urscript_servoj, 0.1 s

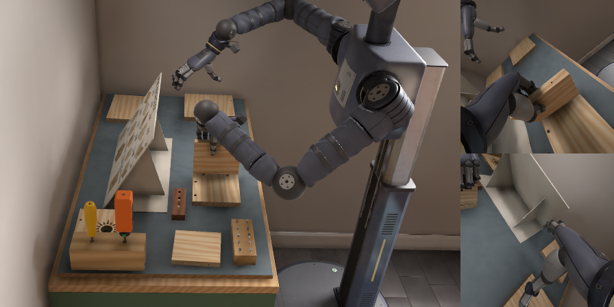R joints 92 71 -98 109 78 -48 18, 539 -300 207, 0 0 -100, 91 42 0, 96, tips 15 -36 106, 21 129 107, 4 130 108, -12 131 105, -30 124 85. L joints 47 13 -44 85 73 -89 -48, 500 -11 134, -3 -1 -100, 15 99 -2, 11, tips 16 -32 124, 21 -58 125, 6 -57 125, -12 -56 121, -27 -54 109. Torso joints 801. Base. Camera 641 1447 1093, -11 -83 -55, -99 8 8
servoj([1.6040, 1.2413, -1.7132, 1.9023, 1.3580, -0.8385, 0.3074]) # right
rq_move(0) # right
set_thumb([0.015, -0.036, 0.106]) # right
set_index([0.021, 0.129, 0.107]) # right
set_middle([0.004, 0.130, 0.108]) # right
set_ring([-0.012, 0.131, 0.105]) # right
set_little([-0.030, 0.124, 0.085]) # right
servoj([0.8280, 0.2352, -0.7648, 1.4907, 1.2731, -1.5450, -0.8346]) # left
rq_move(226) # left
set_thumb([0.016, -0.032, 0.124]) # left
set_index([0.021, -0.058, 0.125]) # left
set_middle([0.006, -0.057, 0.125]) # left
set_ring([-0.012, -0.056, 0.121]) # left
set_little([-0.027, -0.054, 0.109]) # left
set_torso([0.801])
set_base([0.000, 0.000, 0.0000])

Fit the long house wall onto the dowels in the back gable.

servoj([1.6036, 1.2395, -1.7132, 1.8983, 1.3606, -0.8381, 0.3045]) # right
set_thumb([0.016, -0.037, 0.105]) # right
set_index([0.021, 0.129, 0.108]) # right
set_ring([-0.012, 0.130, 0.105]) # right
set_little([-0.031, 0.125, 0.084]) # right
servoj([0.8134, 0.2350, -0.7721, 1.4789, 1.2649, -1.5311, -0.8489]) # left
rq_move(255) # left
set_thumb([0.023, -0.087, 0.083]) # left
set_index([0.019, -0.023, 0.104]) # left
set_middle([0.005, -0.041, 0.116]) # left
set_ring([-0.011, -0.050, 0.118]) # left
set_little([-0.027, -0.052, 0.108]) # left
set_base([0.000, 0.000, -0.0003])
